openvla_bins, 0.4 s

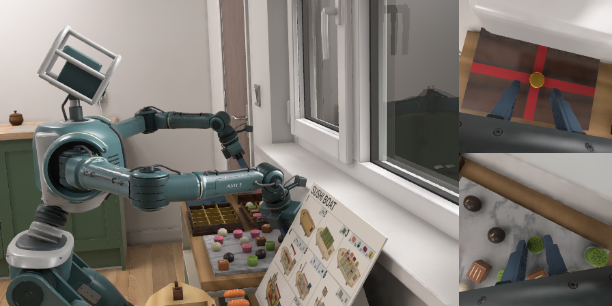R 168 225 1553, 36 79 49, 74 8 -66, 26. L 62 66 2180, 46 86 22, 14 17 -97, 46. Base. Camera 544, -5 -98 -18

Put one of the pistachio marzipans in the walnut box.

114 105 120 129 138 128 55 128 128 128 128 128 128 107 128 128 128
